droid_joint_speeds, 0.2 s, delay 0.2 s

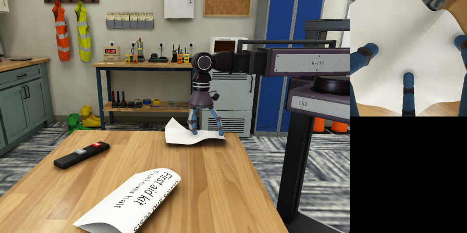R joints 37 36 36 4 -89 -97, 472 -298 916, 6 4 -100, 49 87 6, 90, tips 0 -58 147, 69 40 147, -18 11 146. Torso joints 681. Camera 1148 289 1260, -65 -69 -31, -73 68 1

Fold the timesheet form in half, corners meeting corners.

[0.02, 0.000, 0.000, 0.03, -0.01, -0.01, 0.37, 0.000, 0.000, 0.000, 0.000, 0.000, 0.000, 0.000, 0.000, 0.000, 0.000]
